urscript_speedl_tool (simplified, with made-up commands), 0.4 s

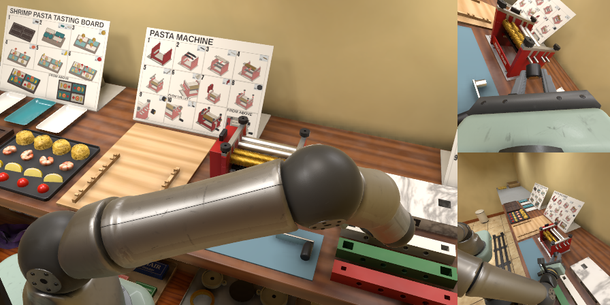R 226 647 776, -38 29 88, 65 -59 48, 30. Base. Camera 777, 1 59 81, 100 -2 0

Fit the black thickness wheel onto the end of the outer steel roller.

speedl(in_tool([-0.046, 0.074, 0.112, -0.05, 0.13, -0.89]), a=5)
rq_move(255)
set_base([0.000, 0.000, 0.000])
